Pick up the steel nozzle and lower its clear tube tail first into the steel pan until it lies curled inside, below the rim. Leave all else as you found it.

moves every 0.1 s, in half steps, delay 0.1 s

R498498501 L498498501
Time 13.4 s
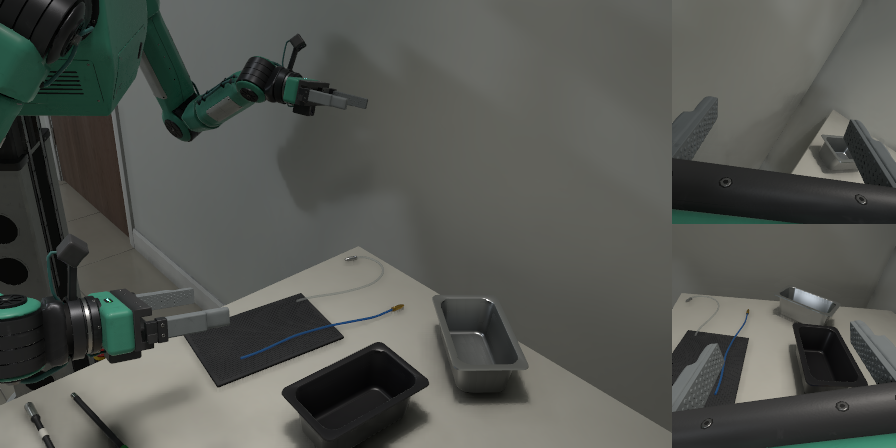C530 R465619405585515550552465422110e348627436 L513599542592507461464472411110e409640626

R499498503
R505500509497498499500
R511504517493494495500
R521508527489490492500
R530512538484488491500
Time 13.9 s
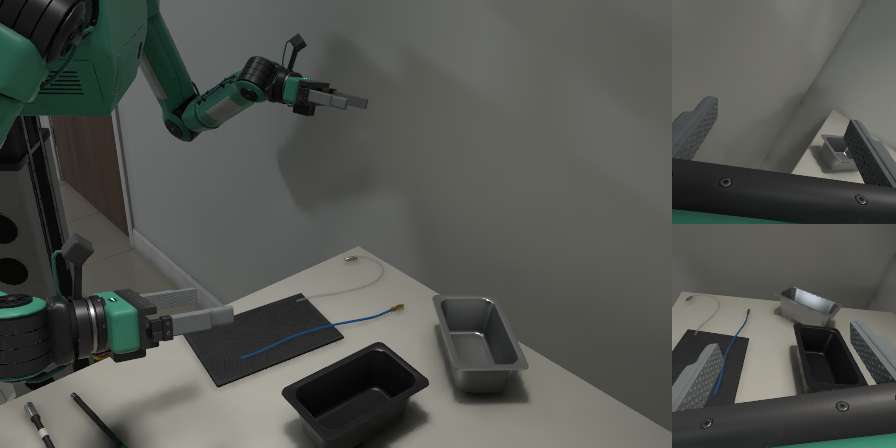C530 R466620407584515552554462425110e350628436 L513599542592507461465472411110e410640626

R541514551479484486500
R548514563474480482500e536516492
R555516573471476479500e543516488
R559516584466472475500e552518490
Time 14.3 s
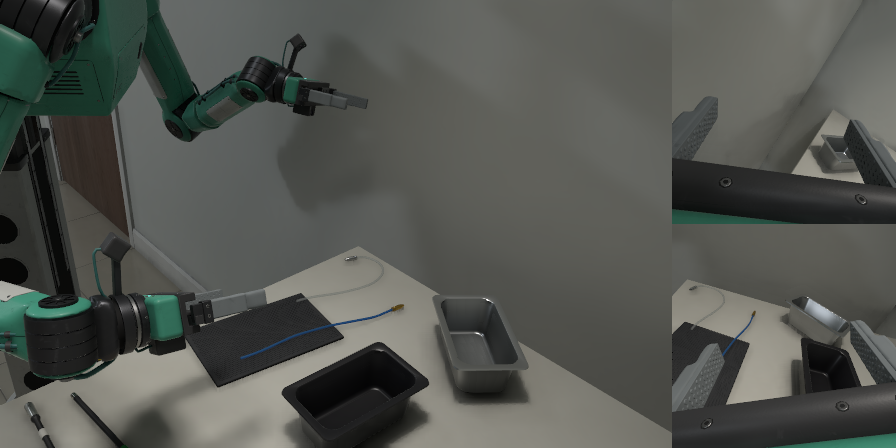C530 R476623418579515560557445439110e357632434 L513599542592508461465472411110e410640626

R563516596461468471500e561520492
R565512608459466466500e566520492
R565510615456462460500e571518489
R561508626450458454500e577516488
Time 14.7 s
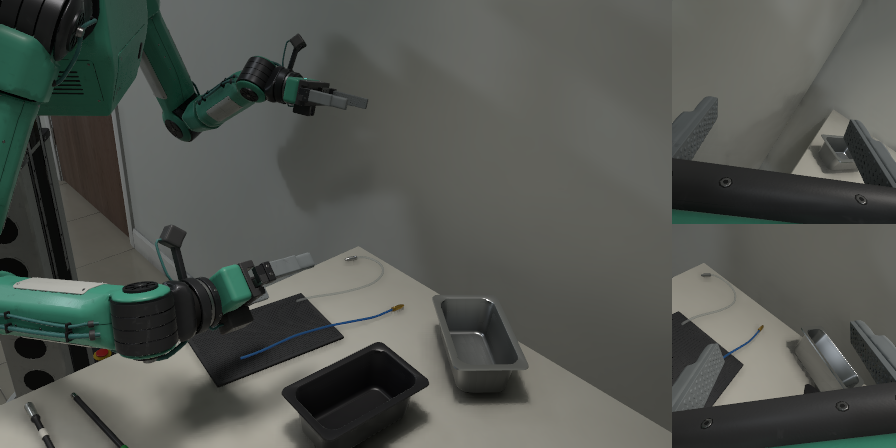C530 R490627438567517572552420471110e371636433 L513599542592508461465472411110e410640626

R557506631450456450500e582512488
R552504638447452444500e587508489
R545502637446450438500e592504489
R536502638445446432500e594500488
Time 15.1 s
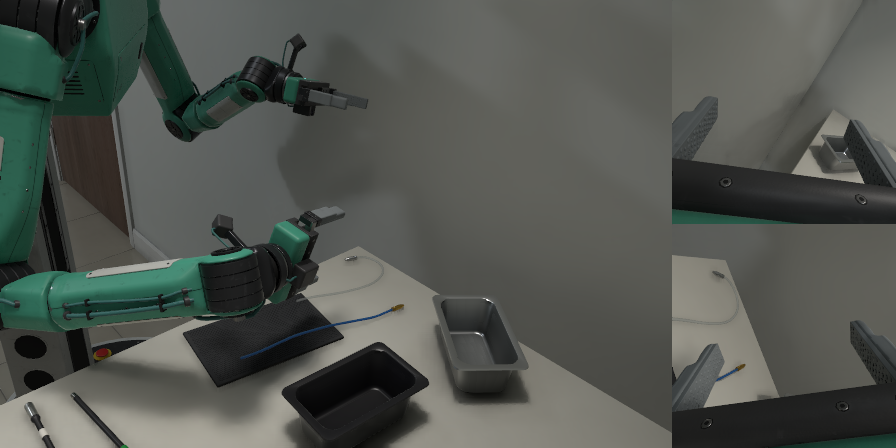C530 R502629465548525584520404517110e389638431 L513599542592507461465472411110e409640626

R527502638445442427500e597496486
R519504633444438426500e598490488
R510508624445436423500e598484488 L496498502
R503512614446432420500e595478487
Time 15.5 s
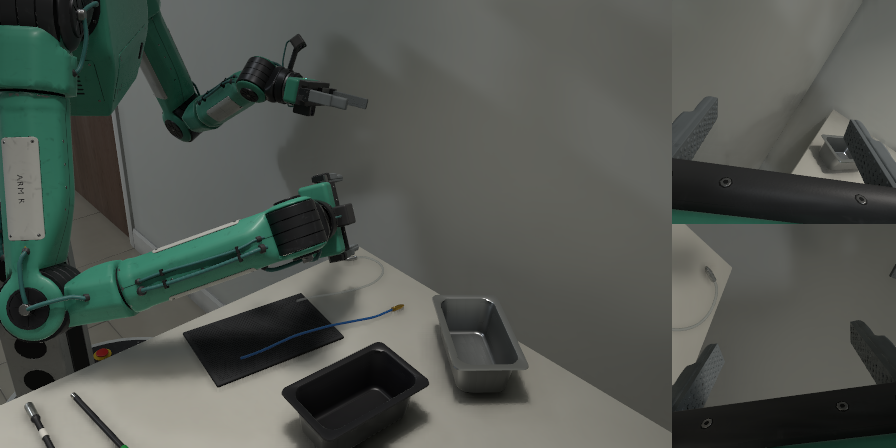C530 R508630493528540587458423549110e409636428 L513599542592507461465472411110e409640626

R496518602446430418500e594474485
R493522588449428418500e593468486
R492526573451426422500e588464486
R491530559450422425500e585458488
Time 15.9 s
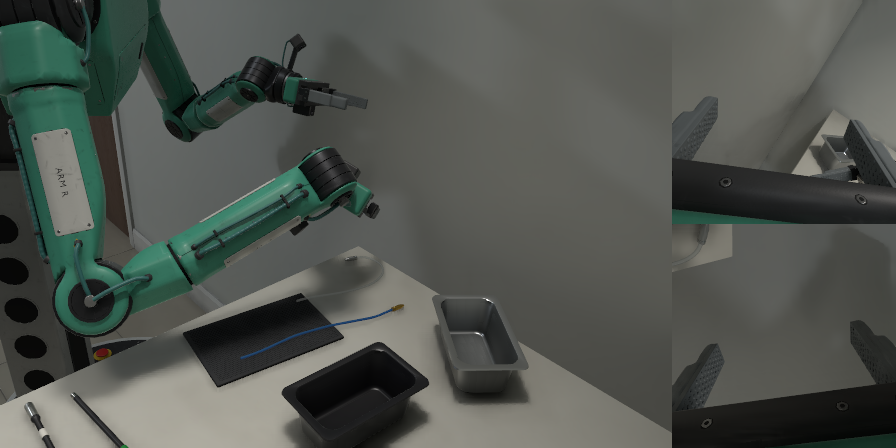C530 R508635514514560579407482531110e427630425 L513599542592507461465472411110e409640626

R490534544451422426500e580456488
R491536530451422431500e573454488
R493538517453422434500e569454488
R498536505454424441500e562452489
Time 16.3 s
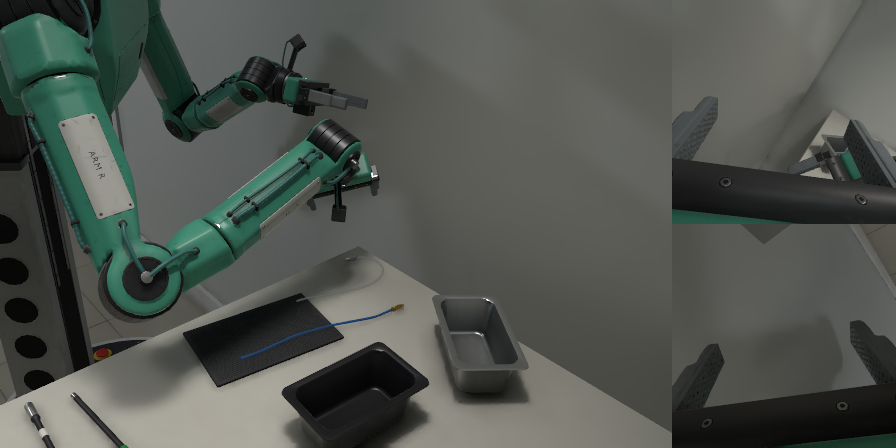C530 R506643522511579560410533473110e442621422 L513599542592507461465472411110e409640626

R501536493455426447500e557452487
R503534485455428451500e551450489
R506532477457432458500e546452489
R506526474459436463500e540454490
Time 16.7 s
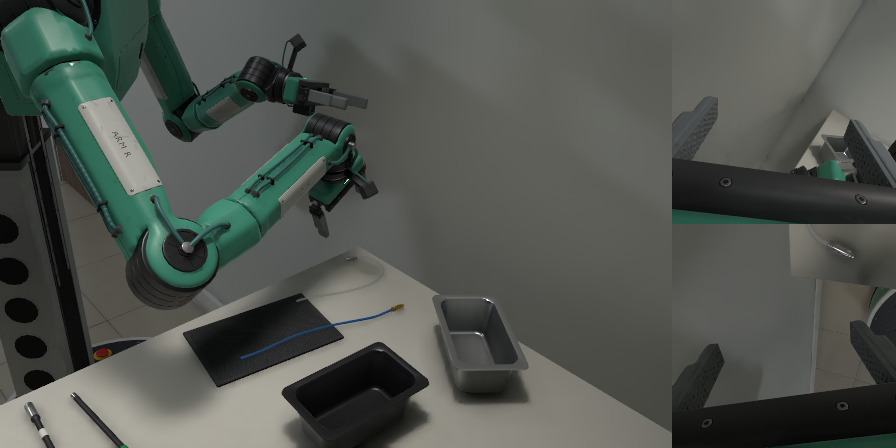C530 R507651520516591539454542422110e453611419 L513599542592507461464472411110e409640626

R509524470462444468500e534460491
R511520469464448472500e529462491
R510518467467452477500e526466493
R509514470469458480500e521468493
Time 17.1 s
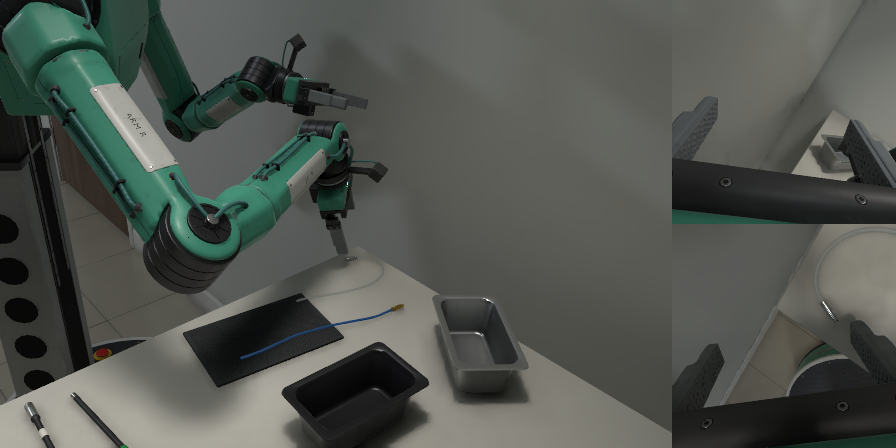C530 R509656514524594522499524403110e459603417 L513599542592507461465472411110e409640626

R508510473474464485500e518472495
R506506477479472486500e515476494
R506506481484478491500
R502504487488484495500
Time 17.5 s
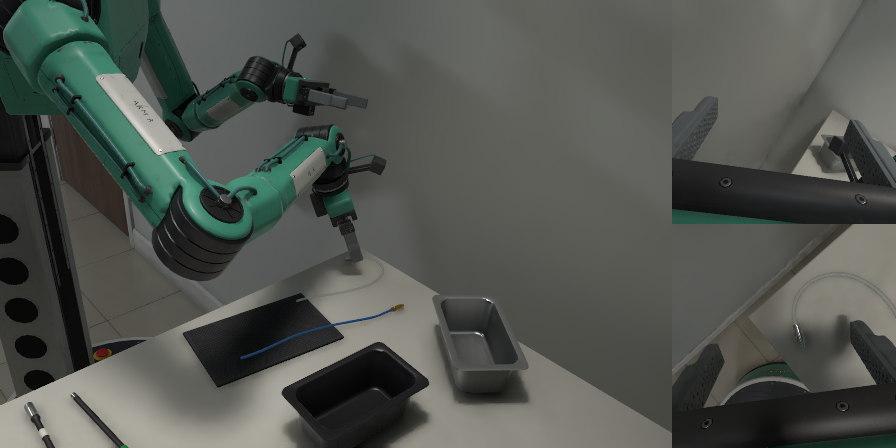C530 R511659508531594512524505403110e462598416 L513599542592507461465472411110e409640626

R502500492492492498500
hold
hold
hold
